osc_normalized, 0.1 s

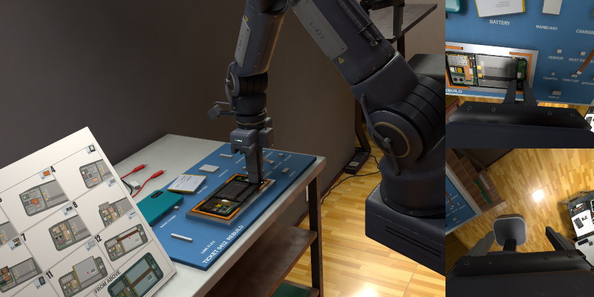R 439 -182 265, 0 0 -100, 0 -100 0, 110. L 408 269 44, 0 0 -100, 40 -92 0, 14. Base. Camera -434 877 557, 78 -49 -39, -57 -82 -10

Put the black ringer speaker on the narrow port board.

[0.000, 0.000, 0.000, 0.000, 0.000, 0.000, -1.00, -0.001, -0.002, 0.008, 0.000, 0.000, 0.000, 0.70, 0.000, 0.000, 0.000]
